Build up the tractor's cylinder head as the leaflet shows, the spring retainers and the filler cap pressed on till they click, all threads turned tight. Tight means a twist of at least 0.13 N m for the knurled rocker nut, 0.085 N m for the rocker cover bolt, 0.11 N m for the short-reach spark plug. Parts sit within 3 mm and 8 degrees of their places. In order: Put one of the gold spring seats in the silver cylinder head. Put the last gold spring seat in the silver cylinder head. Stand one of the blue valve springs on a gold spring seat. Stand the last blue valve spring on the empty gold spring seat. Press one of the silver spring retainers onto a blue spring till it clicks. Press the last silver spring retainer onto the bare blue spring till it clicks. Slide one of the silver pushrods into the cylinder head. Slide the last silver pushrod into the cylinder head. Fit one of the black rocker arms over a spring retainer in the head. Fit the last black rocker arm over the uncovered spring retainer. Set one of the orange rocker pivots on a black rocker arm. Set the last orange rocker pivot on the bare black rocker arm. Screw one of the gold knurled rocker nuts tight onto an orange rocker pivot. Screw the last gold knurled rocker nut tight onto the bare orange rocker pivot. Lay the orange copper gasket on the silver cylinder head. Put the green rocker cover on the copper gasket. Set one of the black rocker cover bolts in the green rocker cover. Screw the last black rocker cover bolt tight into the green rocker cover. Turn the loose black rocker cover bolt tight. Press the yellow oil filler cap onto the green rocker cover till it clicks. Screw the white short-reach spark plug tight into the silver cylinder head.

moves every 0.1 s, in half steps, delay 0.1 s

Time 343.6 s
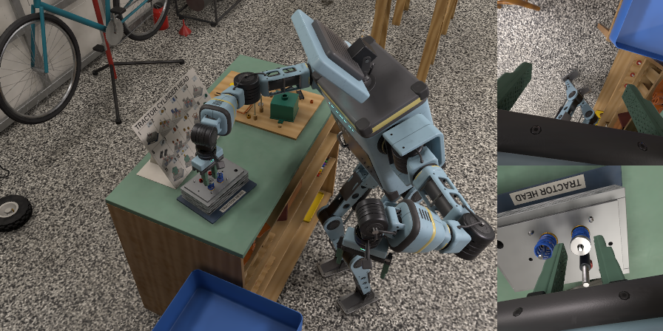C544 R456817557500600500435500424034e490766626 L567786442500600500409500542110e636764449

R499430511500506500500e499458511
R500434524500514500500
R500454538500522500500
R499482548500530500500
R500500557500534500500
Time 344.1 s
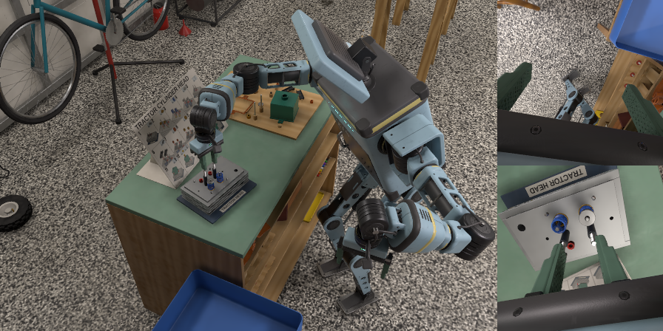C544 R456803565499600500424500435037e489759633 L567786442500600500409500542110e636764449

R500512562500536500500
R500514562501538498500
R500514562501538498500
R500514562500536500500e500506562
R500514562500536500500e503504563
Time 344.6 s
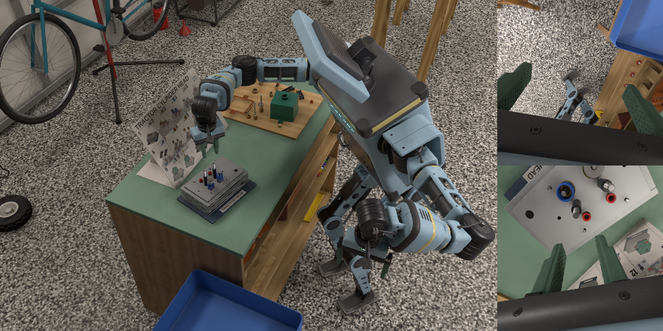C544 R456806580500600500408500462037e488762647 L567786442500600500409500542110e636764449

R500512562500536500500e505506560
R500516562501536498500e508508559
R499514559498536499500
R500514562500538500500
R500512562501538498500
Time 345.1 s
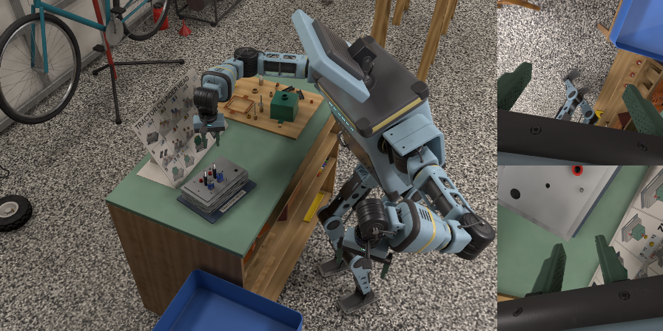C544 R456810598500600500400500498037e490764667 L567786442500600500409500542110e637764449

R500512562501538498500
R500514562500536500500
R500514562500536500500
R500514562500536500500
R501512560500536500500
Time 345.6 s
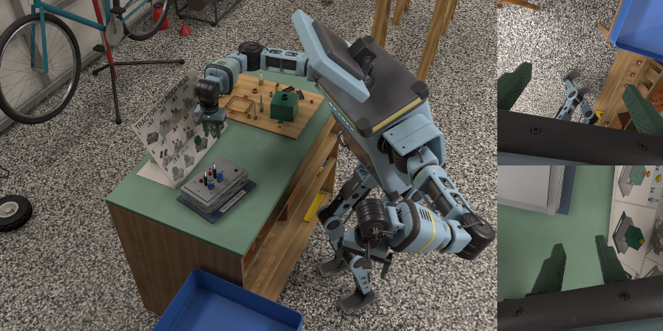C544 R456814614500600500405500533037e495766681 L567786442500600500409500542110e637764449

R502512561500536500500
R505512560500536500500e524498547
R508514559500538500500
R510512558500538500500
R516514556501536498500
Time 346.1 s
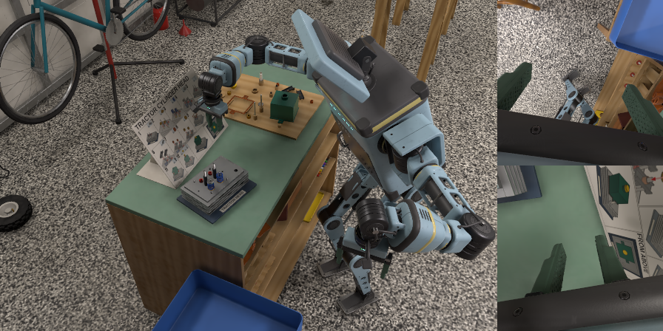C544 R457817629500600500420500560037e500767691 L567786442500600500409500542110e637764449

R518514555501536498500
R520514556500538500500
R523514555500538500500
R526512554500536500500
R528512553500536500500
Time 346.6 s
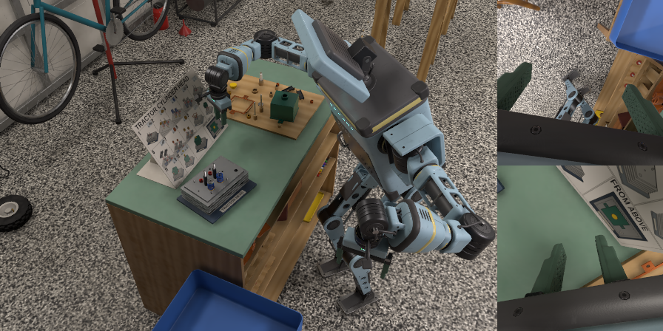C544 R463821645500600500448500586037e512768706 L567786442500600500409500542110e637764449

R532512550500536500500
R534514549501536498500
R534514549501538498500
R534514549500538500500
R536512550500536500500
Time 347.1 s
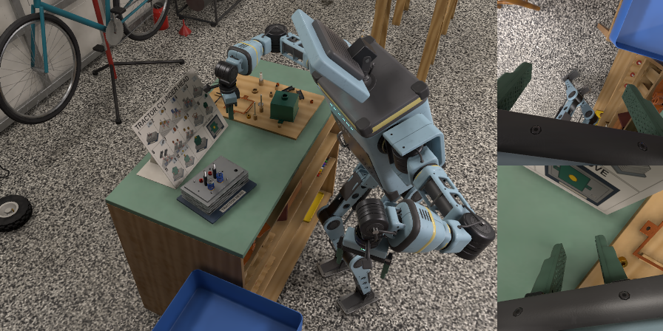C544 R471824657500600500477500597037e521768714 L567786442500600500409500542110e637764449

R538512551500536500500
R537514548500536500500
R536514550500538500500
R536512550500538500500
R536512550500536500500
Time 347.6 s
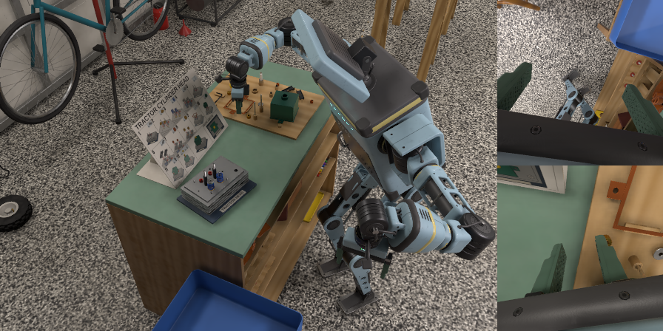C544 R482828672500600500515500599037e539765724 L567786442500600500409500542110e637764449

R536514550500536500500e558494523
R539514549499536497500e556494517
R537512548498538499500e559494516
R536512550500538500500e558492514
R536514550500536500500
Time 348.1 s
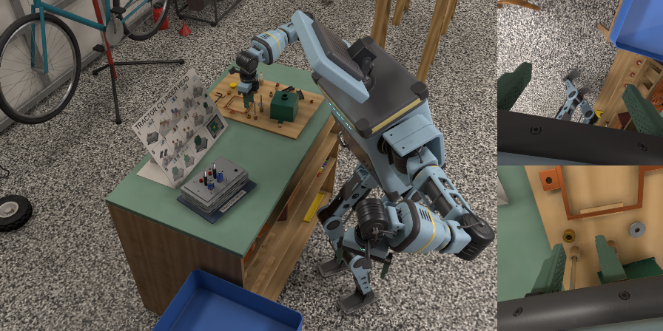C544 R491831684500600499545501589037e551763728 L567786442500600500409500542110e636764449

R538514551500536500500
R536514550500536500500
R534512545500534500500
R529510538501530498500
R522512528501522498500
